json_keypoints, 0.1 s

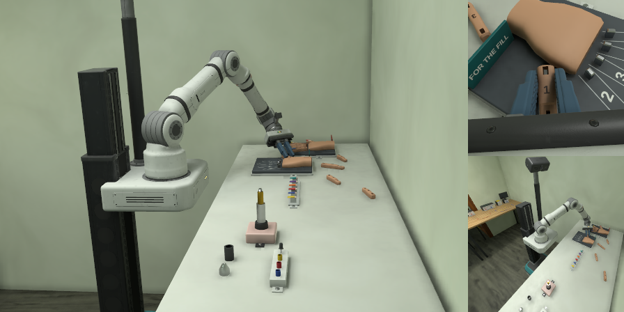R 456 416 43, 45 -65 -61, -82 -57 0, 19. Base. Camera 561 -1678 581, -15 96 -25, 99 14 -4
{"arm": {"points": [401.7, 494.0, 116.4, 472.0, 426.8, 43.3, 439.5, 404.5, 43.2]}, "base": [0.0, 0.0, 0.000]}

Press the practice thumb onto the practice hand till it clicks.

{"arm": {"points": [402.6, 493.8, 107.7, 464.5, 421.3, 34.1, 448.0, 410.0, 34.1]}, "base": [0.1, -0.1, -0.001]}
